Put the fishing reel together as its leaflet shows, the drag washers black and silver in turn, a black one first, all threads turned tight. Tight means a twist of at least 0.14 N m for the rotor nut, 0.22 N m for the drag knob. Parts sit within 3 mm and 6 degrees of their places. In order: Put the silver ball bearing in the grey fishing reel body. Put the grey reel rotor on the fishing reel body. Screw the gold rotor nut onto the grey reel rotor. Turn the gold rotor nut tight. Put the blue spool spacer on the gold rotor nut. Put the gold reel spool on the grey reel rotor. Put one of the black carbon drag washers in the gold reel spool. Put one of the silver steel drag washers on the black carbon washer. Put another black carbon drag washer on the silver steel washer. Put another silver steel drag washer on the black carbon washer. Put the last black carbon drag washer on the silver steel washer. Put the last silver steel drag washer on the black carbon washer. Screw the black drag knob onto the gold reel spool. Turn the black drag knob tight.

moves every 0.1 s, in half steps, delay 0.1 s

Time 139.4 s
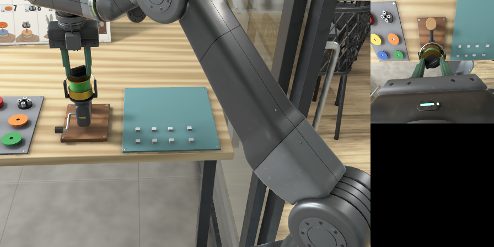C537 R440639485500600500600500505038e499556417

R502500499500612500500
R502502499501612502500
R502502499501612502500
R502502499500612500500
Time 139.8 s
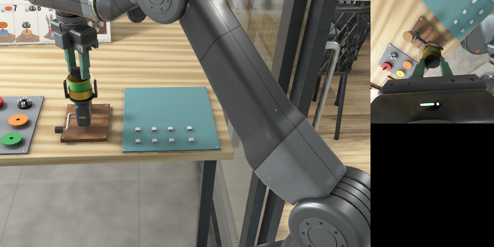C537 R440639485500600500571500430038e499557417

R502502499500612500500
R502502499501612502500
R502502499501610502500
R502502499500594500500
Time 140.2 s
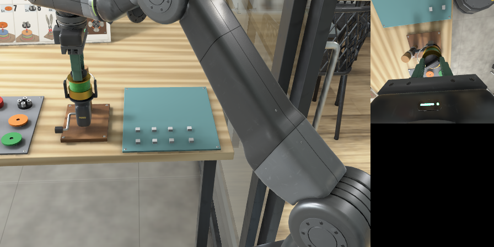C537 R440639485500600500497500400038e499557417

R502500499500572500510
R502500499500540500500
R502498499
R502498499500502500500
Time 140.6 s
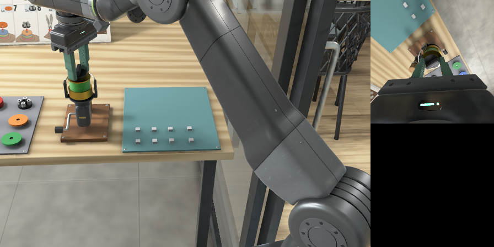C537 R440639484500600500455500411038e499557417

hold
hold
hold
hold
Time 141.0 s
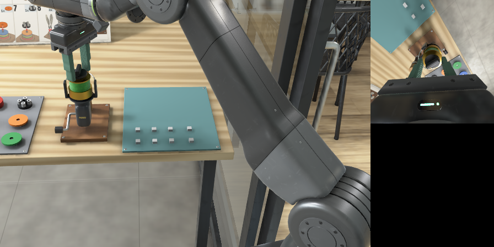C537 R440639485500600500454500411048e499557417

R502498499501472502500
R502498499501440502500
R504498499500414500500
R504498499500398500500
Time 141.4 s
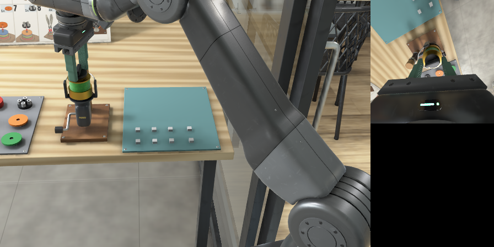C537 R440639485500600500482500402048e499556417

R502498499500390500500
R504498499500388500500
R503498497500388500500
R501496497500388500500
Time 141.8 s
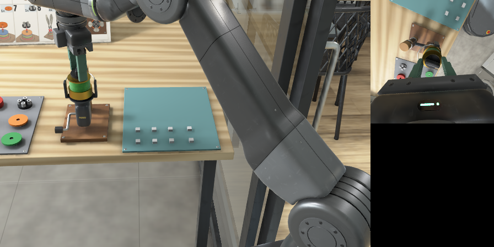C537 R440639485500600500559500419048e499557417

R502498499500390500500
R504498499500390500500
R504498499500388500500
R502498499500388500500
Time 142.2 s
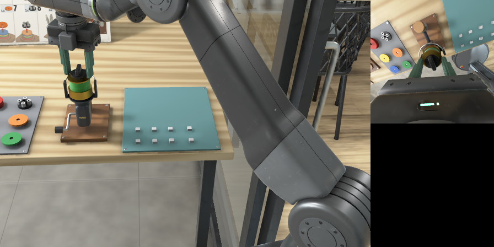C537 R440639485500600500599500489048e499556417

R502498499500388500500
R504498499500388500500
R504498499500388500500
R504498499500390500500
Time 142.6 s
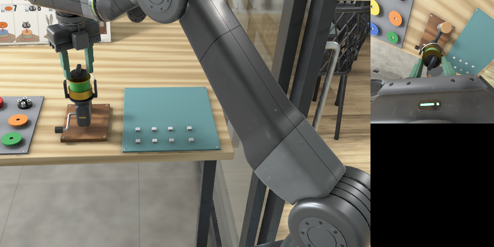C537 R440639485500600500575500566048e499556417

R502498499500390500500
R501498497500388500500
R501498497500388500500
R504498499500388500500
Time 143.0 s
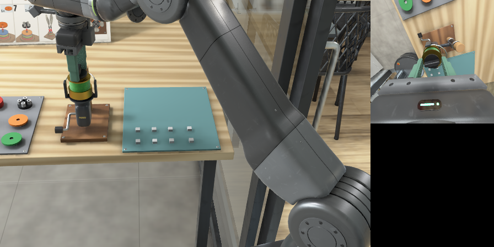C537 R440639485500600500502500600048e499556417

R504498499500388500500
R504498499500390500500
R501498497500390500500
R502498499500388500500
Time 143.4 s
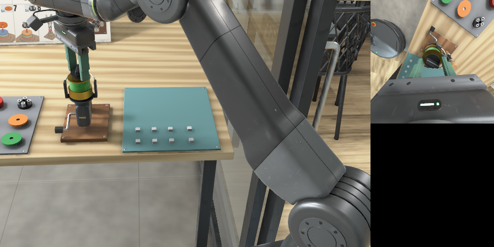C537 R440639485500600500428500569048e499556417

R502498499500388500500
R504498499500392500500
R504498499501406502500
R502496499501426502500
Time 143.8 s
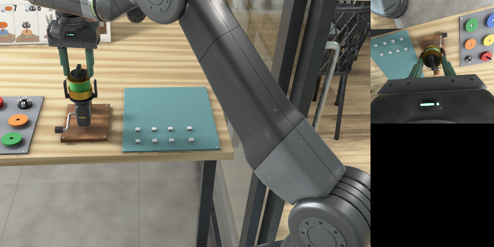C537 R440639485500600500400500495048e499557417

R502496499500458500500
hold
R503500497500498500500
R504498499500500500486
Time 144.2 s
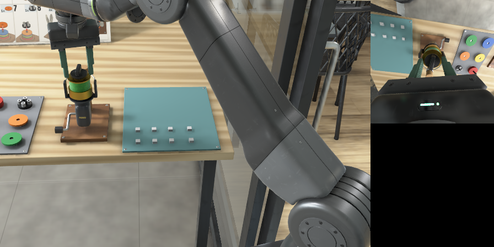C537 R440639485500600500405500469048e499557417

hold
hold
hold
hold
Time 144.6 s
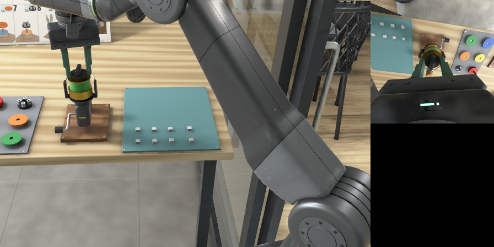C537 R440639485500600500405500469038e499557417

hold
R504498499501506502494
R504498499501528502500
R504498499500556500500
R503498497500584500500
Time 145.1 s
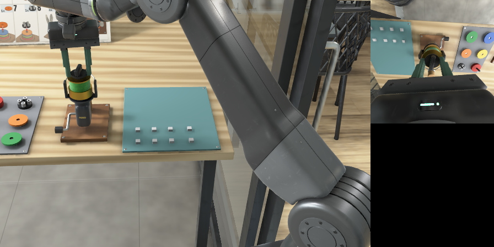C537 R440639485500600500401500483038e499556417

R503498497500604500500
R503498497500610500500
R502498499500612500500
R502498499500612500500
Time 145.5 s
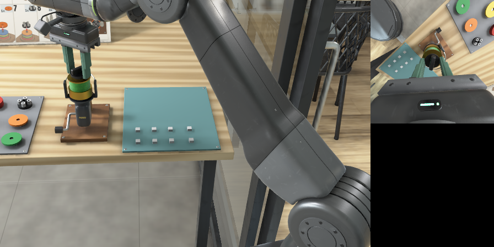C537 R440639485500600500417500555038e499556417

R502498499500612500500
R502498499500612500500
R502498499501612502500
R502498499501610502500
